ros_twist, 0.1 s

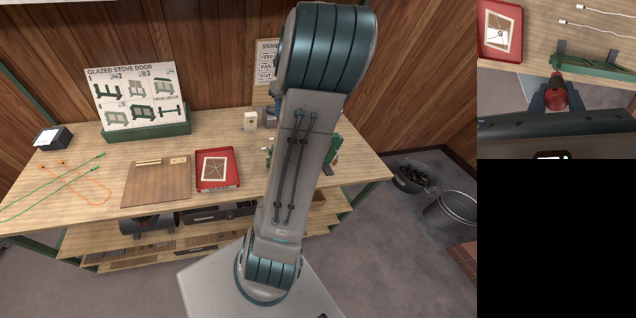R 428 -297 349, -1 0 -100, -7 -100 0, 31. Base. Head -28 50. Camera -9 114 778, 57 -30 -77, -47 -88 0

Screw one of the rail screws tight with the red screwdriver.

twist: {linear: {x: 0.001, y: -0.007, z: 0.030}, angular: {x: -0.03, y: 0.03, z: -1.04}}
gripper: {position: 0.022}
cmd_vel: {linear: {x: 0.000, y: 0.000}, angular: {z: 0.00}}
head: {pan: 0.00, tilt: 0.00}
